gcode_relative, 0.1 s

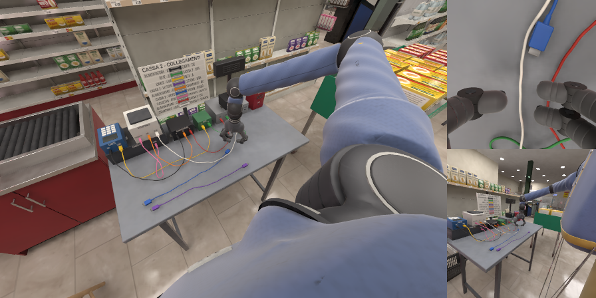R 637 -509 40, 6 -7 -100, 82 58 0, 29, tips 0 -27 159, 15 25 160, -15 25 160. Base. Head -36 50. Camera 118 -55 784, 52 -38 -77, -59 -81 0

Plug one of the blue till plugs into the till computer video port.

G91 G1 X0.3 Y-0.2 Z-8.6 A0.0 B0.0 C0.0 S21.1
